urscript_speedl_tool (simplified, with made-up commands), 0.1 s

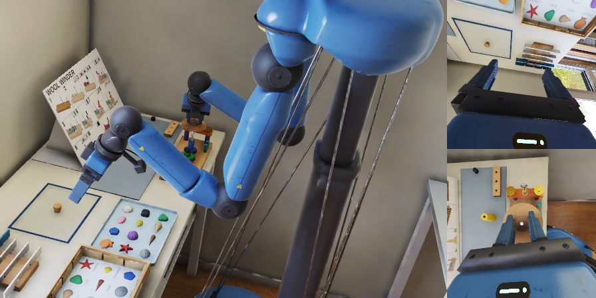R 36 911 1753, 2 85 53, 100 0 -3, 30. L -223 824 1154, -42 90 9, -20 0 -98, 94. Base. Camera 1071, 8 50 86, 99 -15 0

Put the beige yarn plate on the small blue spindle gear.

right: speedl(in_tool([-0.064, 0.000, 0.104, 0.00, 0.00, 0.00]), a=5)
right: rq_move(254)
left: speedl(in_tool([0.000, 0.000, 0.000, 0.00, 0.00, 0.00]), a=5)
left: rq_move(0)
set_base([0.000, 0.000, 0.00])
